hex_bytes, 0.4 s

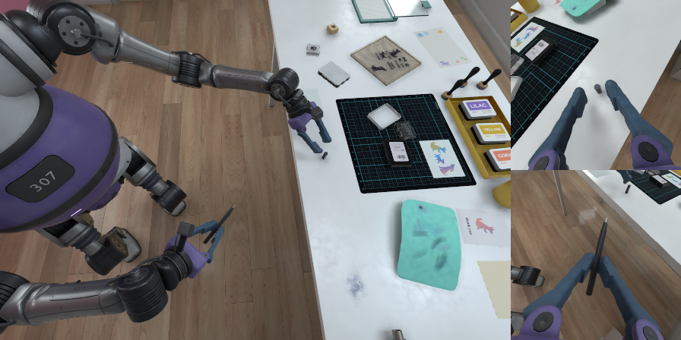R -96 613 126, 46 61 64, 77 8 -63, 7. L 201 646 391, 59 64 -50, -64 0 -77, 32. Camera 706, 0 91 42, 100 0 0

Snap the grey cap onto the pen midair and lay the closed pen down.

8057FE800800800800FFF7897FD91A800800800BC9
